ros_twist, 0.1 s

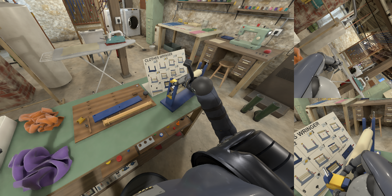R 479 -399 228, 70 24 -67, 34 -94 2, 15, tips 15 26 124, 15 67 125, 6 45 63, -10 43 56, -22 41 51. L 414 340 291, 67 -72 17, -73 -68 -3, 96, tips 15 12 123, 21 -106 124, 4 -106 125, -13 -107 122, -28 -104 102. Base. Head -26 46. Camera 123 -35 582, 63 -30 -72, -43 -90 0

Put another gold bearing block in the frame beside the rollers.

right_twist: {linear: {x: -0.003, y: 0.000, z: -0.057}, angular: {x: 0.00, y: 0.00, z: 0.00}}
right_gripper: {position: 0.000}
right_thumb: {thumb_x: 0.000, thumb_y: 0.000, thumb_z: 0.000}
right_index: {index_x: 0.000, index_y: 0.000, index_z: 0.000}
right_middle: {middle_x: 0.000, middle_y: 0.000, middle_z: 0.000}
right_ring: {ring_x: 0.000, ring_y: 0.000, ring_z: 0.000}
right_little: {little_x: 0.000, little_y: 0.000, little_z: 0.000}
left_twist: {linear: {x: 0.000, y: 0.000, z: 0.000}, angular: {x: 0.00, y: 0.00, z: 0.00}}
left_gripper: {position: 0.096}
left_thumb: {thumb_x: 0.000, thumb_y: 0.000, thumb_z: 0.000}
left_index: {index_x: 0.000, index_y: 0.000, index_z: 0.000}
left_middle: {middle_x: 0.000, middle_y: 0.000, middle_z: 0.000}
left_ring: {ring_x: 0.000, ring_y: 0.000, ring_z: 0.000}
left_little: {little_x: 0.000, little_y: 0.000, little_z: 0.000}
cmd_vel: {linear: {x: 0.000, y: 0.000}, angular: {z: 0.00}}
head: {pan: 0.00, tilt: 0.00}
